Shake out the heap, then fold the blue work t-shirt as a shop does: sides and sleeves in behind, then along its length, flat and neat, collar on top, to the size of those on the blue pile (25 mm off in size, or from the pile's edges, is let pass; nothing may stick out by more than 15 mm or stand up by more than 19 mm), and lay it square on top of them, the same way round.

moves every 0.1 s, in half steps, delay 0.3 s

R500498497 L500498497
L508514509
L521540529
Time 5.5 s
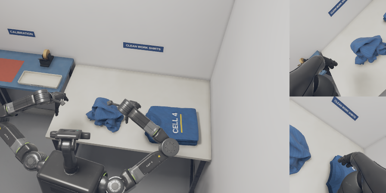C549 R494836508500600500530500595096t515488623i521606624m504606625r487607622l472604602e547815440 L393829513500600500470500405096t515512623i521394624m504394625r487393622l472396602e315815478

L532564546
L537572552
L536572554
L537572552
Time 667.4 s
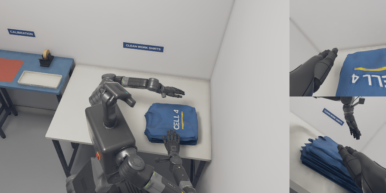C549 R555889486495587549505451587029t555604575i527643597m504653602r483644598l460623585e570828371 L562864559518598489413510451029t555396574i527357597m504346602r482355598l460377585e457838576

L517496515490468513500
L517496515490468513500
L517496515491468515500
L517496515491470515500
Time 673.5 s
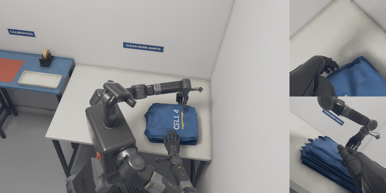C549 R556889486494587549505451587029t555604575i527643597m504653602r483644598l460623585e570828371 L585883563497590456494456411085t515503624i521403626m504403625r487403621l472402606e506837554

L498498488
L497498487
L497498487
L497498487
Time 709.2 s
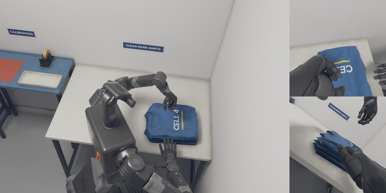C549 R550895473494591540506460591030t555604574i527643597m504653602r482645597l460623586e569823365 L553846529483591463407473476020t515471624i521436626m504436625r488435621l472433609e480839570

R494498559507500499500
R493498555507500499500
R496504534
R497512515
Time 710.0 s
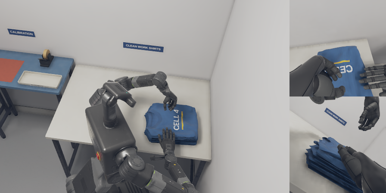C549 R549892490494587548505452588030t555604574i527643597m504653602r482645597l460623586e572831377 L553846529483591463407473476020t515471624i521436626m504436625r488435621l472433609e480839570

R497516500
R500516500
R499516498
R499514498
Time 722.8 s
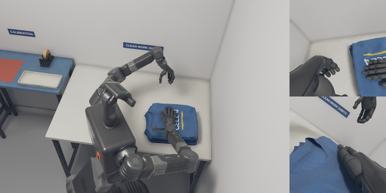C549 R554897540496590543510458590030t555604574i527643597m504653602r483645597l460622585e572830429 L551846586483591463407473476059t515490624i521416626m504416625r487415621l472413610e469828579

hold
R499504498r499500500
hold
hold
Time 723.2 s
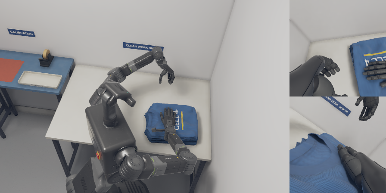C549 R554900539496590543510458590030t555604574i527643597m504654602r483645597l460623585e570833428 L551846586483591463407473476059t515490624i521416626m504416625r487415621l472413610e469828579

hold
Rm500499501
hold
Rm500498501
Rr499500501
hold
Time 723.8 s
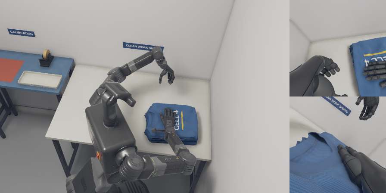C549 R554901540496590543510457590030t555604574i527644597m504654602r482645597l460623585e570834428 L551846586483591463407473476059t515490624i521416626m504416625r487415621l472413610e469828579

hold
Rr500500499
Ri500500499
hold
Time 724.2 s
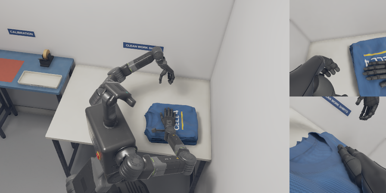C549 R554901540496590543510457590030t555604574i527644597m504653601r482646597l460623585e570834428 L551846586483591463407473476059t515490624i521416626m504416625r487415621l472413610e469828579

Rr500501498
Rm500500501r500501498
Ri500500501r500502496
hold
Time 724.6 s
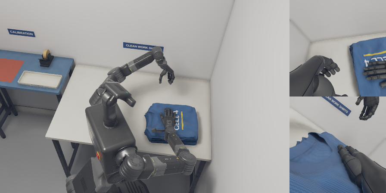C549 R554901539497590543510457590030t555604574i527644596m504653602r482644599l460623585e570834428 L551846586483591463407473476059t515490624i521416626m504416625r487415621l472413610e469828579

Rr499503495
Rr499503494
Rm500499501r499503494
R497500497r499504493
R497502497i500499501r499505491
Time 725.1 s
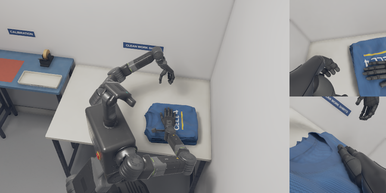C549 R554901539497590543510457590030t555604574i527644596m504654602r482645598l460623585e570834428 L551846586483591463407473476059t515490624i521416626m504416625r487415621l472413610e469828579

R497504497498500501500r499505490
R499504498m500499502r499505489
Rr500500499
Rr501498504l500500501
Rm500498502r501496508
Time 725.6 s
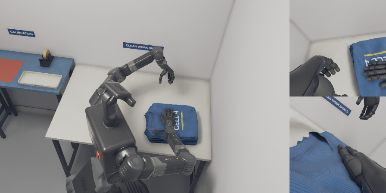C549 R553902539496590543510458590030t555604574i527644597m504654601r481650591l460623585e570834428 L551846586483591463407473476059t515490624i521416626m504416625r487415621l472413610e469828579

hold
Ri500499501r500496505
Rm500499501
hold
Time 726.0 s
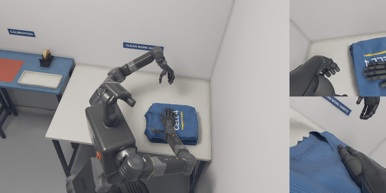C549 R553902539496590543510458590030t555604574i527644597m505654602r482648593l460623585e570835428 L551846586483591463407473476059t515490624i521416626m504416625r487415621l472413610e469828579

R499496496
R499490496r500499502
R500482497
R499478498
R499476498m499500500r500499500
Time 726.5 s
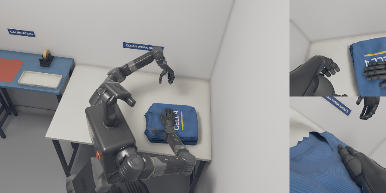C549 R553902539496590543510458590030t555604574i527643597m505653602r482645597l460623585e570835428 L551846586483591463407473476059t515490624i521416626m504416625r487415621l472413610e469828579

R499476498m500500499r500500499
R499476498i500501499
R500476497
R500476497
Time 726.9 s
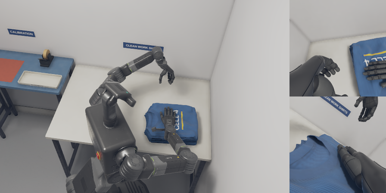C549 R553898539496590542510458590029t555604574i527643597m504653603r482644598l460623585e571831428 L551846586483591463407473476059t515490624i521416626m504416625r487415621l472413610e469828579

R500478497e506474508
R499480498
hold
hold
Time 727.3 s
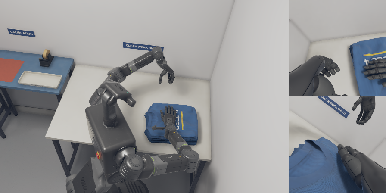C549 R553895539496591542510458590030t555604574i527644596m504653602r482645597l460623585e573828429 L551846586483591463407473476059t515490624i521416626m504416625r487415621l472413610e469828579

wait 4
R499496496
hold
hold
hold
R505486468
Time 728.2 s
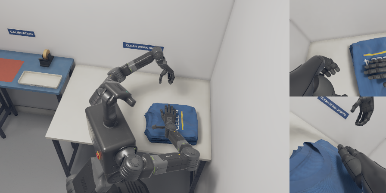C549 R553893539496591542510458590030t555604574i527644596m504653602r482645597l460623585e574824429 L551846586483591463407473476059t515490624i521416626m504416625r487415621l472413610e469828579

R509476438
R516468418
R513470417
R514470419500502500500
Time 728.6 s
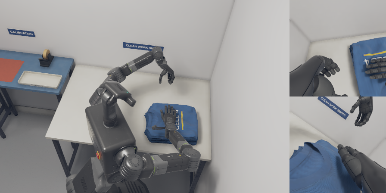C549 R554891536496591542510458590030t555604574i527644596m505653602r482645597l460623585e574824428 L551846587483591463407473476059t515490624i521416626m504416625r487415621l472413610e469828579

R513472417e517474422
R518478414e511478419
R522486410e505484408
R523494407e498490406
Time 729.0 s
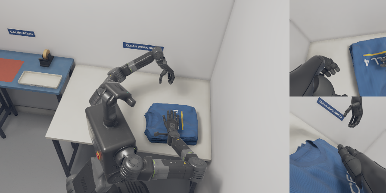C549 R557886521497590543511458590030t555604574i527644596m505653602r482645597l460623585e579820413 L551846586483591463407473476059t515490624i521416626m504416625r487415621l472413610e469828579

R524494406e493490405
R524496406e487488405
R525494407e481488407
R524496406e476488406
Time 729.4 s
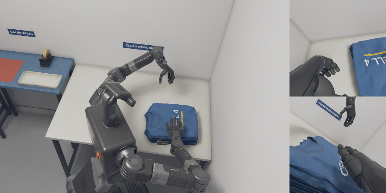C549 R560883506497590543511458590030t555604574i527644596m505653602r482645597l460623585e580817395 L551846586483591463407473476059t515490624i521416626m504416625r487415621l472413610e469828579

R524496406e470488406
R525494407e466484407
R525492407e459486412
R525494407e454488414
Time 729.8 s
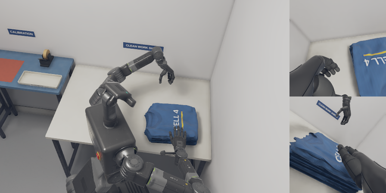C549 R565883486497590543511458590030t555604574i527644596m505653602r482645597l460623585e577815377 L551846586483591463407473476059t515490624i521416626m504416625r487415621l472413610e469828579

R523496411e453490423
R513496440e467494450
R506498472e485496479
Re497500497
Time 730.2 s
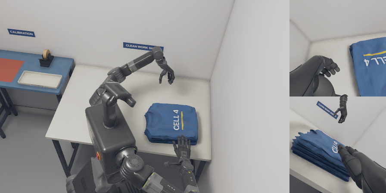C549 R570882469497590543511458590030t555604574i527644596m505653602r482645597l460623585e569813360 L551846586483591463407473476059t515490624i521416626m504416625r487415621l472413610e469828579

R500500500500500500500
hold
hold
hold
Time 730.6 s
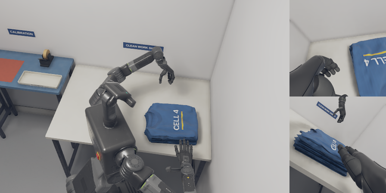C549 R572882463497590543511458590030t555604574i527644596m505653602r482645597l460623585e564812353 L551846586483591463407473476059t515490624i521416626m504416625r487415621l472413610e469828579

R499472498 L493496516t500505500i500495500m500495500r500495500l500496499
R499446496 L486494537t500502500i500498500m500498500r500498500l500498500
R499428496 L480492552t500507500i500493500m500493500r500493500l501497499
R498430494 L479492550t500503500i500498500m500498500r500497500l500498499
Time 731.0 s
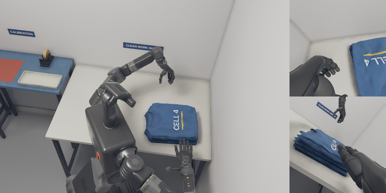C549 R572882463497590543511458590030t555604574i527644596m505653602r482645597l460623585e564812353 L551846586482591463407473476059t515490624i521416626m504416625r487415621l472413609e469828579

R499428496 L481492549t500508500i500493500m500493500r500493500l500494497
R501432494 L482492545501500502500t500511500i500489500m500489500r500490500l499488495
R499454496 L488494530t500515499i500485499m500485500r500486500l500489495
R497480497 L494496512m500489500r500491500
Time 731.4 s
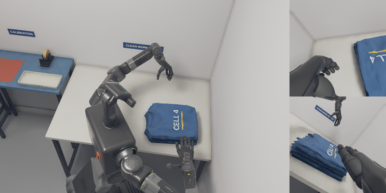C549 R572869463497590543511458590030t555604574i527644596m505653602r482645597l460623585e565802352 L548845595483591463407473476071t515496625i521410626m504410625r487409622l473412609e469826580

Lr500494500l500494497
Ll499494497
Ll499494497
Ll499495498
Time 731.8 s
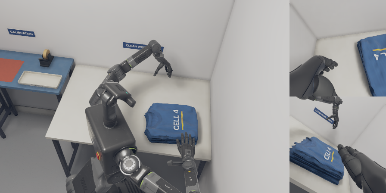C549 R572862462497590543511458590030t555604574i527644596m505653602r482645597l460623585e564793351 L546845601482591463407472476096t515510623i521396625m504396626r487396622l473403606e469823580

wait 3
Rt501500501i500499501
Rt514489507i499493508m500497504r500499501
Rt522462525i497483517m500484514r502493508l501498502
Rt509432541i496475521m499471519r503483515l504496505
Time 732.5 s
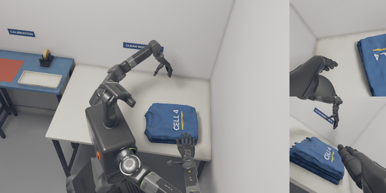C549 R572862462497590543511458590030t555604574i527644596m505653602r482645597l460623585e564793351 L546845601482591464407472476096t515512623i521396625m504394626r487393622l472397603e469823580

Rt471412544i496475518m499464518r504476518l508490511
Rt442419526i497482510r504473515l510483515
Rt452453510i498487506m500484504r502481509l507487511
Rt475475498m500491501r501487505l504492506
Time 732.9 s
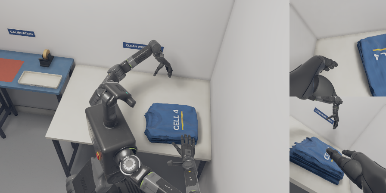C549 R572862462497590543511458590048t576570597i524628612m504637615r484637605l461621588e564793351 L546845601482591464407472476096t515512623i521396625m504394626r487393622l472397603e469823580

Rt492490497
Rt493495498
Rl501500500
hold
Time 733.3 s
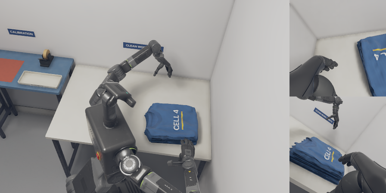C549 R572862462497590543511458590096t522493625i521607624m504609625r487610621l471605602e564793351 L546845601482591464407472476096t515512623i521396625m504394626r487393622l472397603e469823580

hold
hold
hold
hold
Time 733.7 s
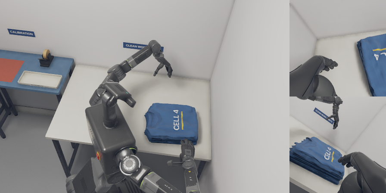C549 R572862462497590543511458590096t515488623i521606624m504607625r487607622l472604602e564793351 L546845601482591464407472476096t515512623i521396625m504394626r487393622l472397603e469823580

hold
hold
hold
hold
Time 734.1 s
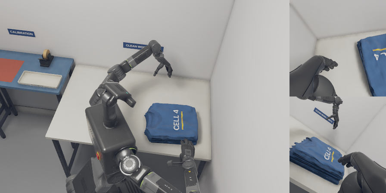C549 R572862462497590543511458590096t515488623i521606624m504607625r487607622l472604602e564793351 L546845601482591464407472476096t515512623i521396625m504394626r487393622l472397603e469823580

hold
hold
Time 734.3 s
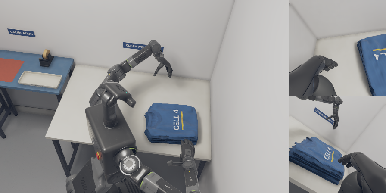C549 R572862462497590543511458590096t515488623i521606624m504607625r487607622l472604602e564793351 L546845601482591464407472476096t515512623i521396625m504394626r487393622l472397603e469823580

hold
hold
hold
hold
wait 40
done
